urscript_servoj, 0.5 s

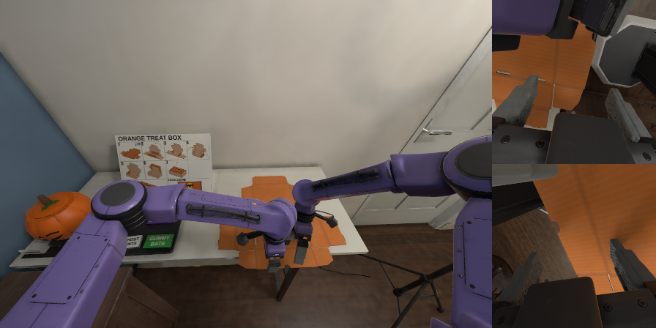R joints 129 27 24 110 -18 -66 -28, 385 -190 52, -38 8 -92, 90 -19 -39, 94. L joints 93 5 81 102 -62 -97 35, 365 -90 87, 5 0 -100, -100 1 -5, 94. Torso joints 742. Base. Camera 135 -4 647, 76 -3 -64, -4 -100 0
servoj([2.2570, 0.4678, 0.4271, 1.9240, -0.3227, -1.1445, -0.4814]) # right
rq_move(0) # right
servoj([1.6279, 0.0883, 1.4102, 1.7732, -1.0819, -1.6900, 0.6184]) # left
rq_move(0) # left
set_torso([0.742])
set_base([0.000, 0.000, 0.0000])

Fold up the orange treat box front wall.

servoj([1.9254, 0.8181, 0.9725, 1.8763, -0.6941, -1.1938, -0.5348]) # right
servoj([1.6300, 0.0877, 1.4113, 1.7724, -1.0780, -1.6922, 0.6188]) # left
set_torso([0.740])
set_base([0.000, 0.000, -0.0002])
